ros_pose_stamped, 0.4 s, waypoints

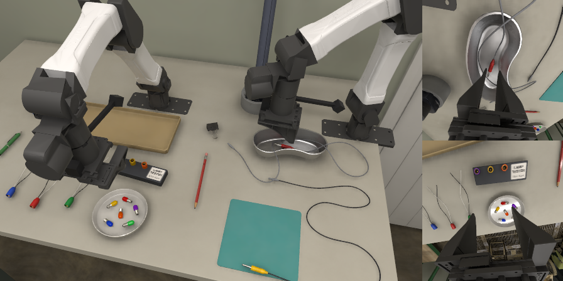R 398 -295 116, -8 2 -100, 1 100 2, 75. L 169 113 52, 0 -1 -100, 100 -5 0, 24. Camera 807 43 705, -66 -16 -74, -22 98 -1
right_pose: {position: {x: 0.3977, y: -0.2946, z: 0.1158}, orientation: {x: -0.007, y: -0.999, z: -0.010, w: 0.042}}
right_gripper: {position: 0.0750}
left_pose: {position: {x: 0.1690, y: 0.1135, z: 0.0525}, orientation: {x: 0.726, y: 0.688, z: -0.002, w: 0.006}}
left_gripper: {position: 0.0240}

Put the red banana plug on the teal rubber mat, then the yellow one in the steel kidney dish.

left_pose: {position: {x: 0.1680, y: 0.1062, z: 0.0145}, orientation: {x: 0.758, y: 0.650, z: -0.036, w: 0.031}}
